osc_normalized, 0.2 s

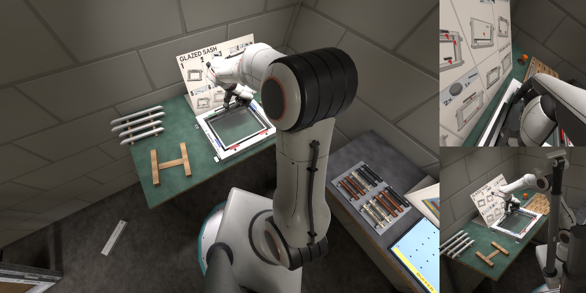R 605 298 56, -2 12 -99, 74 -66 -10, 42, tips 21 22 172, 21 110 173, 9 62 105, -14 57 93, -30 55 85. Base. Camera 3 178 698, 46 15 -87, 32 -95 0

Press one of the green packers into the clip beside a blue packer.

[0.002, -0.005, 0.008, 0.000, 0.000, 0.000, 0.38, 0.003, 0.006, -0.002, 0.001, 0.000, -0.007, 0.000, 0.000, 0.000, 0.000, 0.000, 0.000, 0.000, 0.000, 0.000, 0.000, 0.000, 0.000]
